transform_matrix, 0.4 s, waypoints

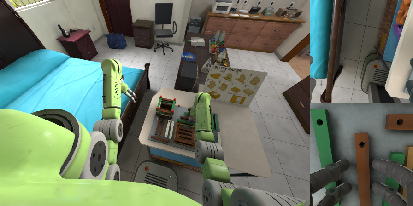R 554 -155 28, 0 0 -100, -100 -3 0, 29, tips 19 -22 146, 18 22 146, -18 23 147, -18 -22 146. L 471 347 214, 0 0 -100, 18 -98 0, 126, tips 18 74 147, 18 -74 147, -18 -74 147, -18 74 147. Base. Camera 104 21 781, 56 16 -81, 27 -96 0
right matrix: 0.035 -0.999 -0.002 0.554 -0.999 -0.035 -0.003 -0.155 0.003 0.002 -1.000 0.028; gripper: 0.029; thumb: 0.019 -0.022 0.146; index: 0.018 0.022 0.146; middle: -0.018 0.023 0.147; ring: -0.018 -0.022 0.146
left matrix: 0.983 0.183 0.000 0.471 0.183 -0.983 -0.001 0.347 0.000 0.001 -1.000 0.214; gripper: 0.126; thumb: 0.018 0.074 0.147; index: 0.018 -0.074 0.147; middle: -0.018 -0.074 0.147; ring: -0.018 0.074 0.147
base: 0.000 0.000 0.000

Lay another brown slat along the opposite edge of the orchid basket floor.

right matrix: 0.035 -0.999 -0.001 0.554 -0.999 -0.035 -0.003 -0.155 0.003 0.001 -1.000 0.025; gripper: 0.028; thumb: 0.019 -0.021 0.147; index: 0.018 0.021 0.147; middle: -0.018 0.021 0.147; ring: -0.018 -0.021 0.147
left matrix: 0.983 0.183 -0.001 0.470 0.183 -0.983 -0.001 0.347 -0.001 0.001 -1.000 0.214
